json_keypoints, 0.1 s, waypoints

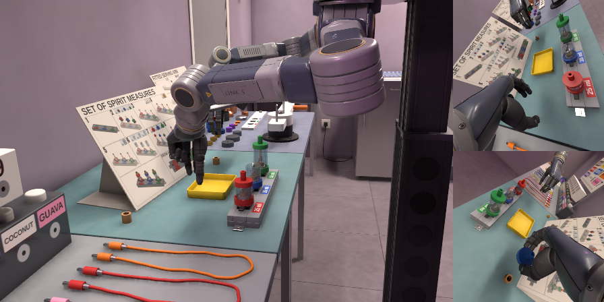R 455 -152 134, 0 0 -100, -2 100 0, 36, tips 15 20 124, 24 71 125, 6 71 125, -10 43 56, -22 42 51. L 393 268 133, 0 0 -100, -50 87 0, 52, tips 15 -13 124, 23 -80 125, 6 -80 125, -10 -41 66, -22 -39 59. Base. Camera 98 1115 447, 24 -93 -28, -97 -24 -4
{"right": {"points": [455.1, -151.1, 254.5, 455.9, -179.5, 134.6, 454.9, -123.8, 134.3], "thumb": [14.6, 20.3, 124.2], "index": [23.8, 70.6, 125.1], "middle": [6.2, 71.2, 125.4], "ring": [-10.4, 43.2, 55.6], "little": [-21.9, 42.0, 50.8]}, "left": {"points": [393.6, 267.5, 253.2, 375.4, 298.9, 133.3, 411.3, 236.8, 133.1], "thumb": [15.4, -13.3, 124.2], "index": [23.5, -79.7, 125.2], "middle": [6.0, -80.5, 125.1], "ring": [-9.9, -40.6, 65.6], "little": [-21.8, -39.4, 59.1]}, "base": [0.0, 0.0, 0.000]}

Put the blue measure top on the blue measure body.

{"right": {"points": [404.7, -72.4, 261.2, 411.2, -92.0, 141.2, 398.8, -53.2, 141.1], "thumb": [15.2, 35.3, 121.2], "index": [22.6, 61.9, 123.3], "middle": [6.1, 63.0, 123.1], "ring": [-10.6, 43.5, 55.4], "little": [-21.5, 41.9, 50.8]}, "left": {"points": [392.8, 268.2, 252.9, 375.2, 299.9, 133.0, 410.4, 237.2, 132.8], "thumb": [15.5, -12.8, 124.2], "index": [24.4, -79.0, 125.2], "middle": [6.1, -81.2, 125.1], "ring": [-9.9, -40.6, 65.7], "little": [-20.9, -39.8, 59.1]}, "base": [-0.2, 0.0, 0.000]}
